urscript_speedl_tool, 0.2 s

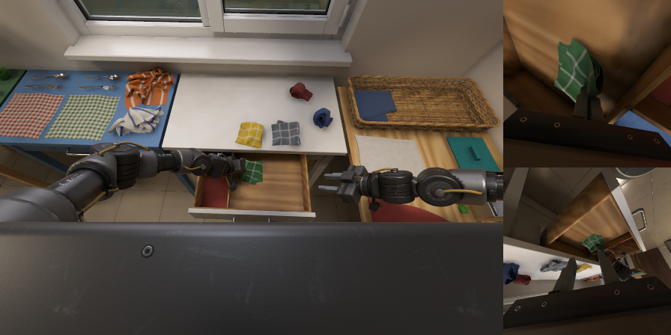R 252 648 256, -57 74 35, -52 0 -85, 40. L -39 833 395, 45 83 33, -88 47 3, 3. Base. Head 0 64. Camera 1536, 0 90 43, 100 0 0

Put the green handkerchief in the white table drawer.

speedl(in_tool([0.000, 0.000, 0.000, 0.00, 0.00, 0.00]), a=5) # right
rq_move(163) # right
speedl(in_tool([-0.004, -0.010, 0.003, 0.00, 0.00, 0.00]), a=5) # left
rq_move(213) # left
set_base([0.000, 0.000, 0.00])
set_head([0.00, 0.00])
